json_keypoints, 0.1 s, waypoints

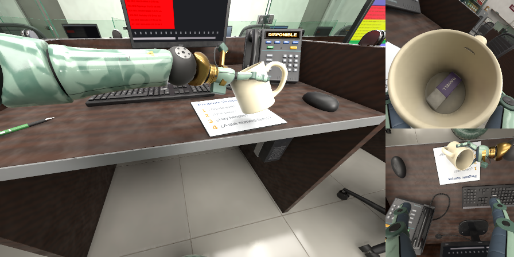R 439 -252 364, 0 0 -100, 0 100 0, 83, tips 0 -50 96, 0 49 97. L 395 -210 104, 5 -97 -25, -86 -17 48, 71, tips 0 38 97, 0 -44 96. Camera 122 -18 204, 78 -15 -61, -19 -98 0
{"right": {"points": [439.7, -252.5, 484.3, 439.4, -304.0, 364.2, 439.4, -200.8, 364.3], "thumb": [0.0, -49.5, 96.5], "index": [0.0, 49.0, 96.9]}, "left": {"points": [389.0, -93.9, 133.4, 355.5, -217.5, 125.2, 433.7, -202.5, 81.8], "thumb": [0.0, 37.5, 97.0], "index": [0.0, -44.0, 95.9]}}

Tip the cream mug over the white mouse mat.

{"right": {"points": [439.4, -252.6, 484.2, 439.2, -304.3, 364.2, 439.2, -201.1, 364.2]}, "left": {"points": [391.6, -132.4, 113.0, 365.5, -255.0, 124.0, 425.3, -248.5, 78.0], "thumb": [0.0, -6.8, 83.9], "index": [0.0, 21.5, 63.5]}}
